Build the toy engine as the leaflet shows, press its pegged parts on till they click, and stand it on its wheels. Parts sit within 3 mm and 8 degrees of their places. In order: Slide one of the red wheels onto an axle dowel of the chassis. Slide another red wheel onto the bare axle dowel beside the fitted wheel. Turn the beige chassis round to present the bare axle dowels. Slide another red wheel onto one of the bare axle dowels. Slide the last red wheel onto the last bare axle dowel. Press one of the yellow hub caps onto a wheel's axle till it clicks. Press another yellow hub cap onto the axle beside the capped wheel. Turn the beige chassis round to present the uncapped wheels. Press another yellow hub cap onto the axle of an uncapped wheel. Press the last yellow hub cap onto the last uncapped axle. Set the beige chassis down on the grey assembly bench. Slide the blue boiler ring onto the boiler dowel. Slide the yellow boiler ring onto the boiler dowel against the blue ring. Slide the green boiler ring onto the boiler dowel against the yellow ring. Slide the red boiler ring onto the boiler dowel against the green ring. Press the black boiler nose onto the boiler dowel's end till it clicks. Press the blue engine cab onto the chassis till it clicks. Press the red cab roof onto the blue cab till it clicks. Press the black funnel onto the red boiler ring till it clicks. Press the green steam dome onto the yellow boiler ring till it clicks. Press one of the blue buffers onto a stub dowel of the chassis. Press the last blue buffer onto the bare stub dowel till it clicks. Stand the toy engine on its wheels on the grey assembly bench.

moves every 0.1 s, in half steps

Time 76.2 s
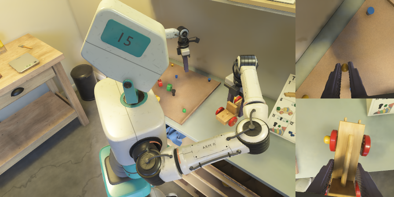C545 R575702414500600500556500417052e559643341 L538737538510598486505485401017e463660523

L517464374464500478500
L517464370461500476500
L517464370461500476500e452508505
L517462370461500476500e456504502
L517460370461500476500
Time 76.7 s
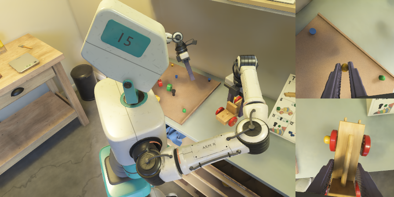C545 R575702414500600500556500417052e559643341 L543727502532583454498452412017e449661525

L515460372459500476500
R500498500 L515458372459502476500
L517458374461502476500
L517458374463500476500
L515458374461500474500
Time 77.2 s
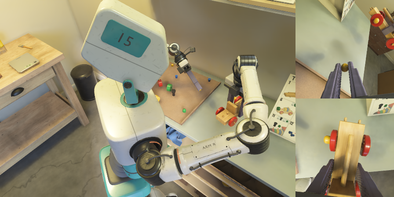C545 R575702414500600500556500417052e559643341 L548715467547553429483427434017e443665525

L514456376461500474500
L514456378461500476500e520520500
L514456378461500476500e532528499
L514458380463500476500
L517464388468498479500
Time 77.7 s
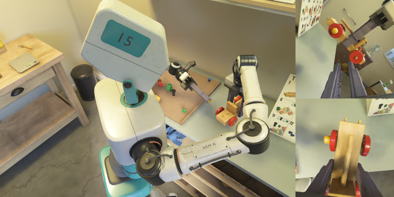C545 R575702414500600500556500417052e559643341 L552703433554513417464415463017e450673524

L518470402474498483500
L517480430483500490500
L514492458491500495500
L508498481
hold
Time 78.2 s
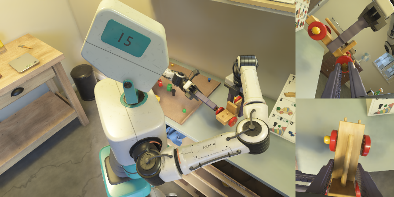C545 R575702414500600500556500417052e559643341 L556699419555500417458414472017e459686520

hold
L500500500
L502500498
L504500496
L505500493
L507500491
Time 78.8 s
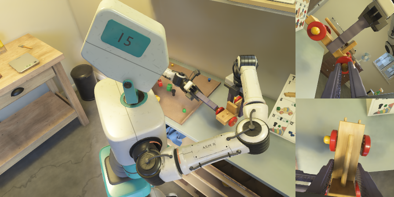C545 R575702414500600500556500417052e559643341 L557699418555500417458414472017e461687520

L507500491
L505500491
L503500492
L503500494
L504500496
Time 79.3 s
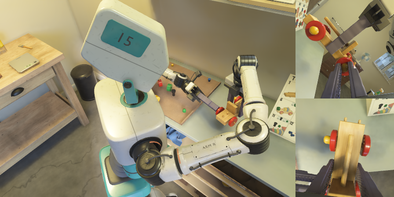C545 R575702414500600500556500417052e559643341 L558699416555500417458414472017e463687519

hold
hold
hold
L503500494
L509500487
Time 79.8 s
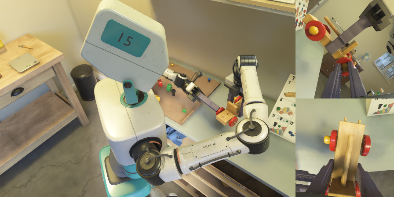C545 R576702414501600500556499417052e559643341 L559699415555500417458414472017e464688519

L512498481
L514498477
L516498476
L514498478
L509498489
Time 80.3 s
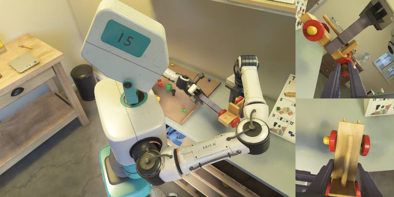C545 R577702412502600498558498418052e559643341 L561700412555500416458414472017e467689518

L502498498
L495498511
L490498517500498500510
L493498513500498500509
L497500506
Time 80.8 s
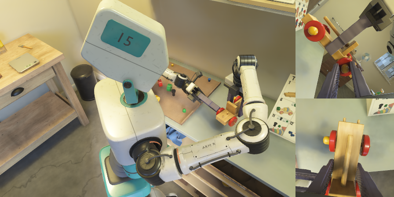C545 R575702414500600500556500417052e559643341 L559699415555500417458414471027e464688519

hold
hold
hold
hold
hold
